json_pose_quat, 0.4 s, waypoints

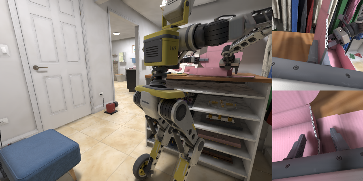R 550 -139 886, 72 7 -69, 10 -100 0, 59. L 594 60 986, 8 -100 -5, -100 -8 -1, 3. Base. Camera -551 -475 957, 54 81 -22, 83 -56 -2
{"right": {"position": [0.550, -0.139, 0.886], "rotation": [0.021, -0.917, -0.044, -0.396], "gripper": 0.059}, "left": {"position": [0.594, 0.060, 0.986], "rotation": [0.464, 0.530, -0.495, 0.508], "gripper": 0.003}, "base": [0.000, 0.000, 0.000]}

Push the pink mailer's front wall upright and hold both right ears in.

{"right": {"position": [0.551, -0.138, 0.885], "rotation": [0.020, -0.916, -0.043, -0.398], "gripper": 0.000}, "left": {"position": [0.593, 0.058, 0.983], "rotation": [0.471, 0.530, -0.496, 0.502], "gripper": 0.000}}
